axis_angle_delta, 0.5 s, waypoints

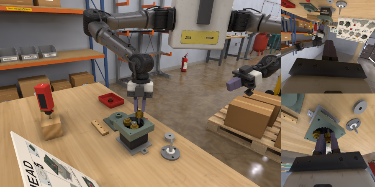R 495 -327 148, 17 -1 -99, 7 100 0, 17. L 442 38 230, 23 -88 -43, 97 25 0, 0. Base. Camera 1073 -327 467, -91 0 -41, -1 100 2

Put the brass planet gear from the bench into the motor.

right position: 0.0 0.0 -0.9; gripper: 0.0
left position: 0.0 0.0 0.0; gripper: 0.0
base: 0.0 0.0 0.0
